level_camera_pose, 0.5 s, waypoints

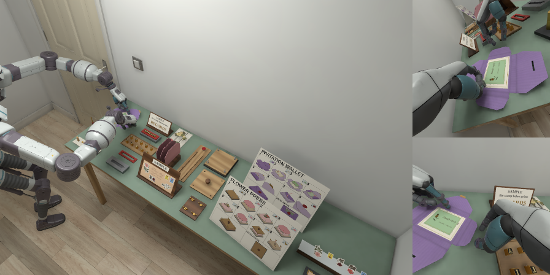R -499 1425 1416, -27 94 22, 84 12 54, 12, tips 22 35 154, 23 81 155, 9 54 93. L -591 1448 1640, 0 100 0, -90 0 44, 0, tips 45 -96 117, 40 -136 150, 8 -50 80. Base. Camera 1466, 3 73 68, 100 -4 0
R375856604473594522584512554012t500500500i500500500m500500500 L352862660500600500410500544000t500500500i500500500m500500500 B500500500

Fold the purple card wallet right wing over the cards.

Rt500500499 L352863660501600500410501543000t500499500
